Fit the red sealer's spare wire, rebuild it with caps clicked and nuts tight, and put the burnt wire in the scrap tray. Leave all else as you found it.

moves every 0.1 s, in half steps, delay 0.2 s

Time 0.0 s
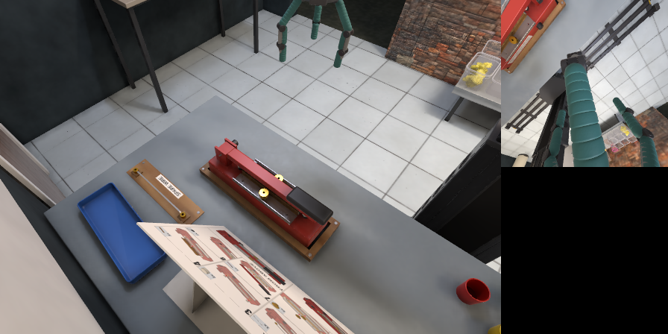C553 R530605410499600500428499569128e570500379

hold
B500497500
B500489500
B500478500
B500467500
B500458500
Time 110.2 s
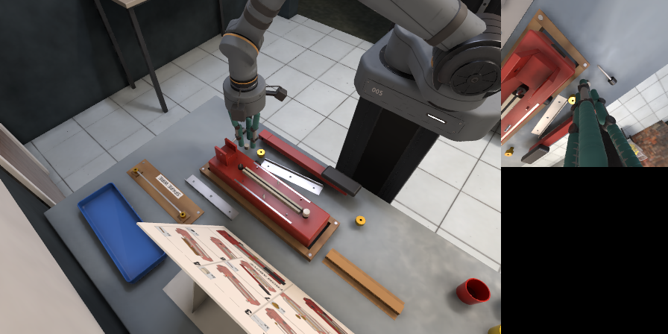C553 R490658391500600500428499570023e526539377

R557464393
R560474388
R558480387
R558484387
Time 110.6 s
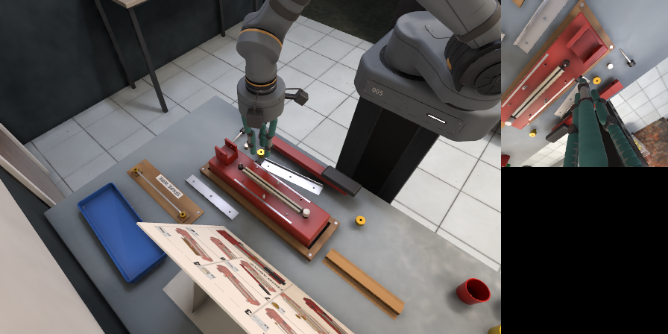C553 R500648372499600501428499570026e538528365

R560486386e553488439
R557486391e552496445
R550488405
R540496426
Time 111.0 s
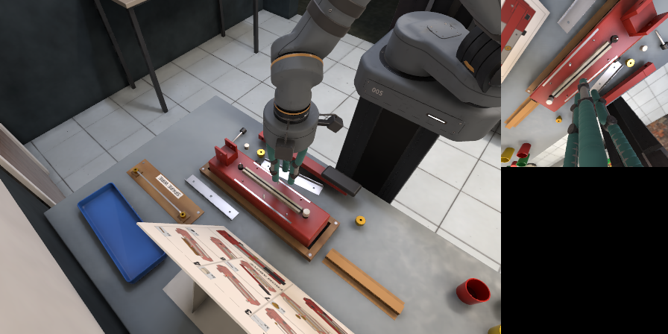C553 R513644347499600501428499570026e549524351

R525506450
R513508471
R505504488
hold
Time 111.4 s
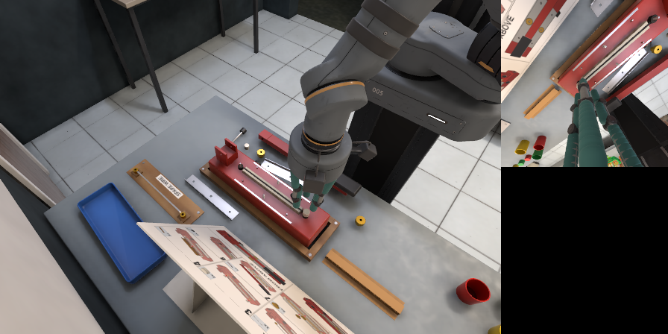C553 R522643330499600501428499570026e557523342

hold
hold
hold
R500508500
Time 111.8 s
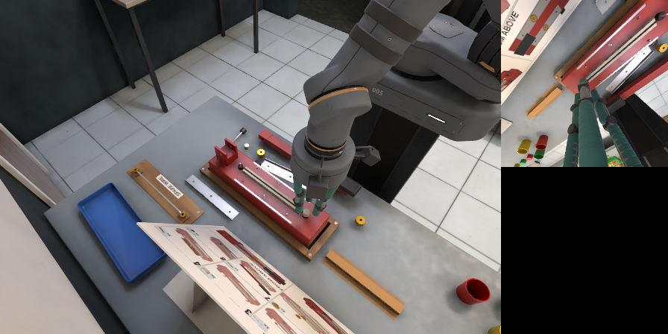C553 R522644329500600500428500570026e557524342

R498516498
R498522498
R500524498
R500518500
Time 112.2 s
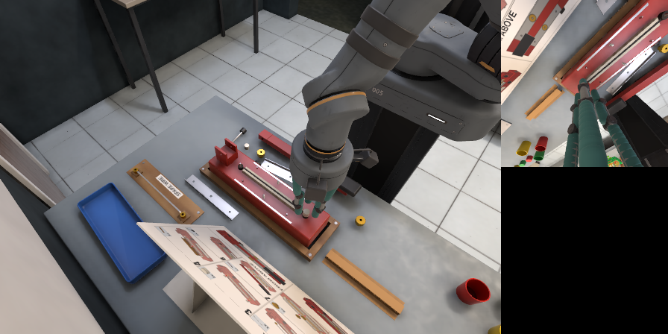C553 R522646329500600500428500570026e556525341

R500512500
R500508500
hold
hold
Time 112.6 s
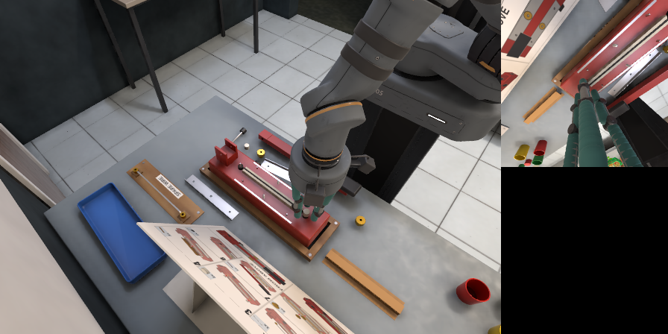C553 R522650328500600500428500570026e554527340

R500500500500500500480
hold
hold
hold
hold
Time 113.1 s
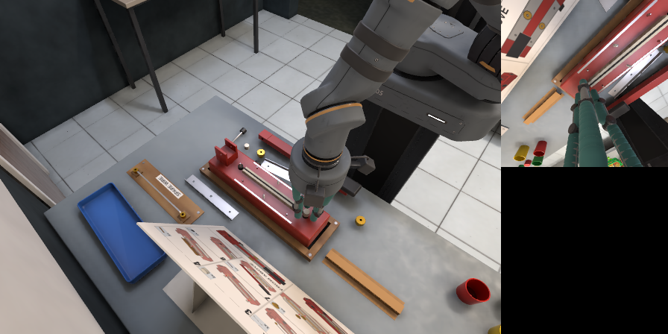C553 R522650328500600500428500570021e554528340

hold
hold
hold
hold
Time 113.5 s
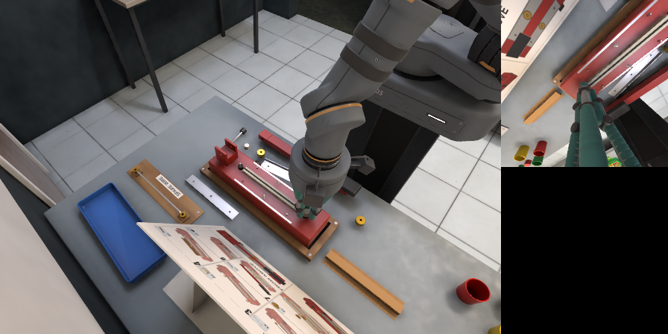C553 R522650328500600500428500570014e554528340

R500496500
R500494500
R500490500
R500490500
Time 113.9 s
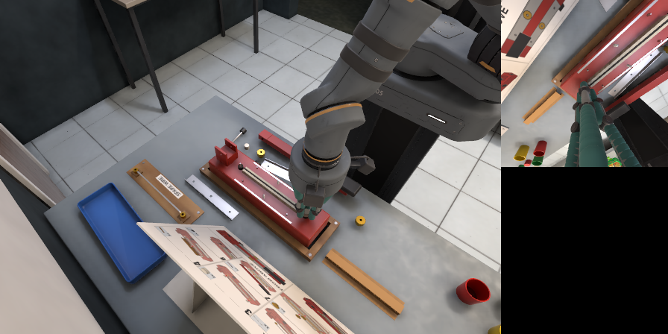C553 R522650328500600500428500570013e554527340

R500496500
hold
hold
hold
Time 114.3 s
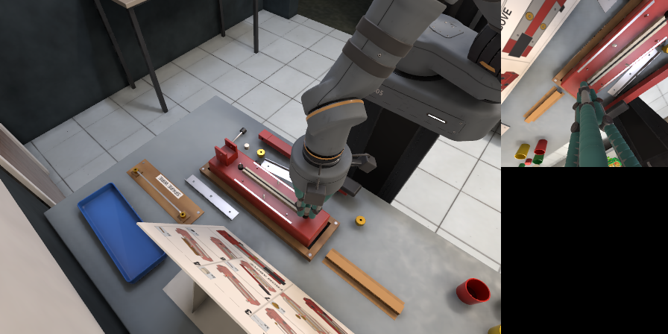C553 R522648328500600500428500570013e555527341

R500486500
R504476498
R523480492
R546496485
